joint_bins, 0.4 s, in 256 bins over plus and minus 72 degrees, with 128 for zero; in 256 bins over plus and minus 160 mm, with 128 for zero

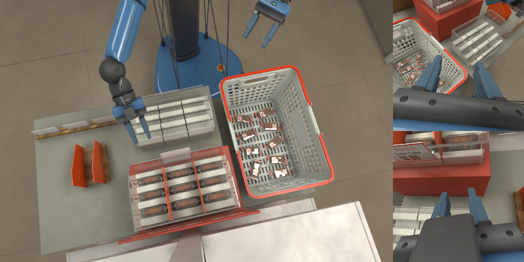R joints 40 -8 92 42 -45 -56, 485 -419 357, 80 -5 -60, -7 -100 0, 34. L joints -4 -24 120 50 -66 112, 384 37 461, 42 -73 -54, -88 -47 -6, 56. Torso joints 845. Base. Camera 757 -355 1210, -24 12 -96, 44 90 0

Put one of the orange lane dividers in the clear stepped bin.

127 128 128 127 129 129 92 129 128 127 129 127 127 152 128 116 69 116
